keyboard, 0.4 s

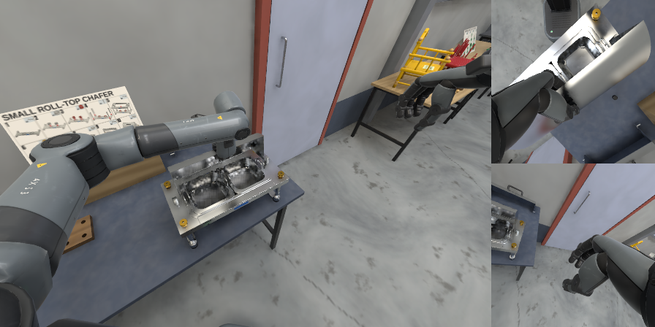R 387 246 387, -1 100 1, -6 -1 100, 36, tips 17 20 123, 26 73 124, 6 73 124, -15 73 121. L -112 472 538, -42 62 66, -29 -78 55, 0, tips 17 -42 122, 24 -56 124, 6 -56 123, -13 -55 121. Base. Camera 775, 0 71 70, 100 0 0

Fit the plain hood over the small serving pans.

R> x1 L> f7 w1
